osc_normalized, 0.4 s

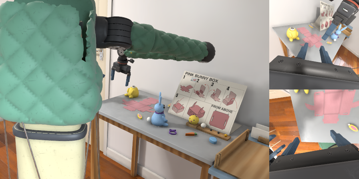R 598 -236 177, 10 10 -99, -52 -84 -14, 107. L 678 -114 182, -12 -93 -36, -99 8 13, 41. Camera -1146 -321 707, 95 -1 -32, 1 -100 6

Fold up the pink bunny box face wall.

[-0.172, -0.244, -0.362, -0.273, -0.117, -0.195, -0.95, 0.039, -0.638, -0.343, 0.433, -0.177, -0.240, 0.40]
